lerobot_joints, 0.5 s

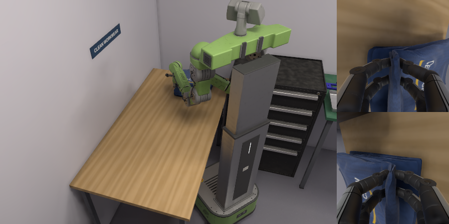R joints -35 -20 43 87 102 131 26, 447 -91 103, 34 -37 -87, -58 64 -50, 3, tips 19 -12 145, 18 8 144, -18 8 144, -18 -11 145. L joints -11 4 30 76 160 105 -67, 595 45 104, 34 -29 -89, 60 -66 44, 3, tips 19 11 145, 18 -8 144, -18 -9 144, -18 10 145. Torso joints 760. Base. Camera -988 989 1344, 68 -36 -63, -50 -87 -4
{"right_j1.pos": -35.4, "right_j2.pos": -19.5, "right_j3.pos": 43.4, "right_j4.pos": 86.7, "right_j5.pos": 101.6, "right_j6.pos": 130.9, "right_j7.pos": 26.3, "right_grip.pos": 3, "right_thumb_x.pos": 18.8, "right_thumb_y.pos": -11.7, "right_thumb_z.pos": 145.5, "right_index_x.pos": 18.4, "right_index_y.pos": 7.8, "right_index_z.pos": 143.5, "right_middle_x.pos": -18.4, "right_middle_y.pos": 8.5, "right_middle_z.pos": 143.6, "right_ring_x.pos": -18.4, "right_ring_y.pos": -10.9, "right_ring_z.pos": 145.1, "left_j1.pos": -10.7, "left_j2.pos": 3.8, "left_j3.pos": 30.3, "left_j4.pos": 76.1, "left_j5.pos": 159.6, "left_j6.pos": 104.6, "left_j7.pos": -67.3, "left_grip.pos": 2, "left_thumb_x.pos": 18.9, "left_thumb_y.pos": 11.3, "left_thumb_z.pos": 144.7, "left_index_x.pos": 18.4, "left_index_y.pos": -7.6, "left_index_z.pos": 143.5, "left_middle_x.pos": -18.4, "left_middle_y.pos": -8.5, "left_middle_z.pos": 144.2, "left_ring_x.pos": -18.4, "left_ring_y.pos": 10.4, "left_ring_z.pos": 144.7, "t1.pos": 759.6, "forward.pos": 0.0, "left.pos": 0.0, "turn_left.pos": 0.0}

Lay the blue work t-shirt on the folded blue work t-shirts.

{"right_j1.pos": -36.2, "right_j2.pos": -19.2, "right_j3.pos": 41.7, "right_j4.pos": 86.7, "right_j5.pos": 102.8, "right_j6.pos": 129.5, "right_j7.pos": 28.8, "right_grip.pos": 0, "right_thumb_x.pos": 18.4, "right_thumb_y.pos": 7.7, "right_thumb_z.pos": 134.8, "right_index_x.pos": 18.4, "right_index_y.pos": -15.4, "right_index_z.pos": 130.5, "right_middle_x.pos": -18.4, "right_middle_y.pos": -16.5, "right_middle_z.pos": 129.6, "right_ring_x.pos": -18.4, "right_ring_y.pos": 17.1, "right_ring_z.pos": 129.2, "left_j1.pos": -10.3, "left_j2.pos": 3.3, "left_j3.pos": 29.5, "left_j4.pos": 75.9, "left_j5.pos": 160.2, "left_j6.pos": 103.4, "left_j7.pos": -67.4, "left_grip.pos": 0, "left_thumb_x.pos": 18.8, "left_thumb_y.pos": -7.1, "left_thumb_z.pos": 135.0, "left_index_x.pos": 18.4, "left_index_y.pos": 16.7, "left_index_z.pos": 130.0, "left_middle_x.pos": -18.4, "left_middle_y.pos": 16.6, "left_middle_z.pos": 129.7, "left_ring_x.pos": -18.4, "left_ring_y.pos": -16.8, "left_ring_z.pos": 129.3, "t1.pos": 759.6, "forward.pos": 0.0, "left.pos": 0.0, "turn_left.pos": 0.0}
